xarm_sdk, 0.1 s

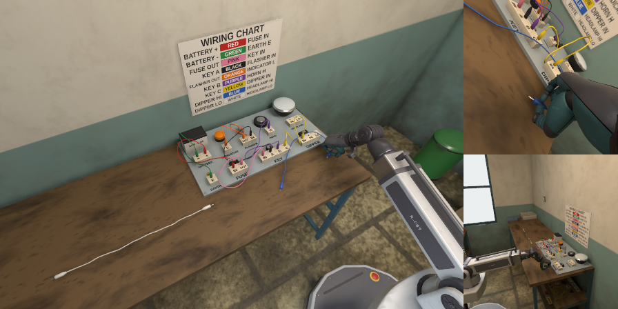R 660 -40 25, 3 -14 -99, 92 40 -3, 0, tips 18 37 104, 19 57 104, 7 33 70, -8 29 64, -18 31 57. Base. Camera 187 615 841, 61 -23 -76, -38 -92 -3
arm.set_servo_cartesian([659.9, -39.8, 25.2, -178.3, 8.2, 114.0])
arm.set_gripper_position(0)
arm.move_thumb(17.7, 37.1, 104.2)
arm.move_index(19.2, 56.9, 103.7)
arm.move_middle(7.2, 32.6, 70.3)
arm.move_ring(-7.9, 29.0, 64.5)
arm.move_little(-17.6, 30.8, 57.3)
base.move(0.0, 0.0, 0.0)

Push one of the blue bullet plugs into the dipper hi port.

arm.set_servo_cartesian([658.2, -38.9, 7.4, -178.0, 5.9, 108.8])
arm.move_thumb(18.0, 42.6, 100.8)
arm.move_index(20.1, 51.9, 101.3)
arm.move_middle(7.1, 32.6, 70.1)
arm.move_ring(-8.1, 29.1, 63.1)
arm.move_little(-16.8, 30.9, 58.0)
